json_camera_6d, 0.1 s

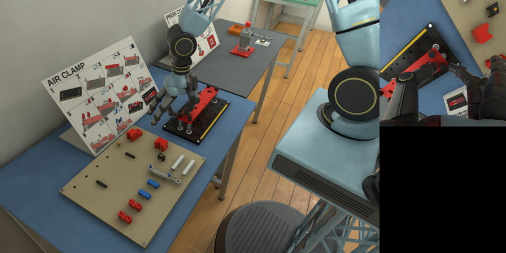R -34 -57 933, -3 73 68, -94 22 -27, 22, tips 0 -23 176, 30 112 167, 0 21 179, -30 112 167. Camera 1547, 5 -73 -68
{"arm": {"position": [-0.034, -0.057, 0.933], "rotation": [0.347, 0.649, -0.677, -0.937, 0.217, -0.273], "gripper": 0.022, "thumb": [0.000, -0.023, 0.176], "index": [0.030, 0.112, 0.167], "middle": [0.000, 0.021, 0.179], "ring": [-0.030, 0.112, 0.167]}}

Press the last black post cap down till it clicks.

{"arm": {"position": [-0.034, -0.062, 0.928], "rotation": [0.347, 0.651, -0.675, -0.937, 0.213, -0.277], "gripper": 0.020, "thumb": [0.000, -0.022, 0.176], "index": [0.030, 0.124, 0.157], "middle": [0.000, 0.020, 0.178], "ring": [-0.030, 0.123, 0.158]}}
